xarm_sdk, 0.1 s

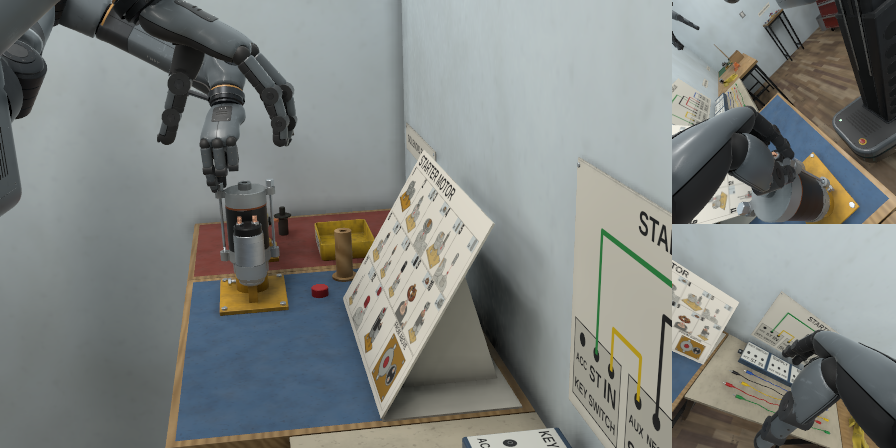R 502 -219 1285, 0 0 -100, 100 0 0, 96, tips 17 -13 122, 29 106 123, 6 107 125, -18 107 121. L 356 416 1063, 2 0 -100, -1 100 0, 0, tips 15 -34 123, 24 -57 124, 6 -44 70, -13 -41 61. Base. Camera 675 -1080 1461, -7 95 -31, 100 6 -5
right.set_servo_cartesian([501.8, -218.8, 1285.4, 180.0, 0.0, 90.0])
right.set_gripper_position(850)
right.move_thumb(16.8, -12.7, 121.9)
right.move_index(29.1, 106.0, 123.5)
right.move_middle(5.6, 107.0, 124.6)
right.move_ring(-18.0, 106.8, 121.1)
left.set_servo_cartesian([355.6, 416.5, 1062.8, -179.9, 1.2, -179.4])
left.set_gripper_position(0)
left.move_thumb(15.2, -34.1, 123.1)
left.move_index(24.4, -57.4, 124.4)
left.move_middle(5.6, -44.0, 69.6)
left.move_ring(-13.3, -40.6, 61.4)
base.move(0.0, 0.0, 0.0)

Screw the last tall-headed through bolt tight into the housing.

right.set_servo_cartesian([501.8, -219.3, 1285.0, 180.0, 0.0, 90.0])
left.set_servo_cartesian([355.6, 413.1, 1062.6, -180.1, 0.8, -204.8])
left.move_thumb(19.1, -50.0, 118.0)
left.move_index(23.7, -42.4, 118.2)
left.move_middle(5.6, -44.0, 67.5)
left.move_ring(-13.2, -40.6, 59.1)
